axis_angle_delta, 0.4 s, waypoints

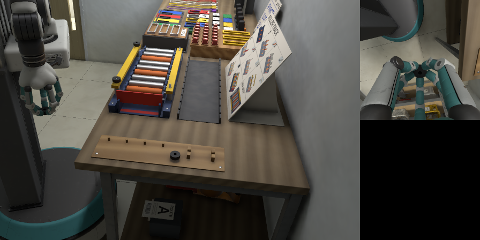R 86 -338 873, 0 -1 -100, 2 -100 1, 22, tips 0 -19 145, 18 -6 145, 12 15 145, -11 15 145, -18 -7 145. Base. Camera 221 -1242 1425, 26 78 -56, 96 -27 6

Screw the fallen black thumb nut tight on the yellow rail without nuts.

position: 4.5 0.4 5.5; rotation: 0.01 0.00 1.00 38.9; gripper: 0.8; thumb: 0.0 1.6 -1.0; index: -2.7 0.6 -1.8; middle: -1.9 -1.8 -1.6; ring: 1.7 -2.3 -1.9; little: 2.4 1.3 -1.8
base: 0.0 0.0 0.0
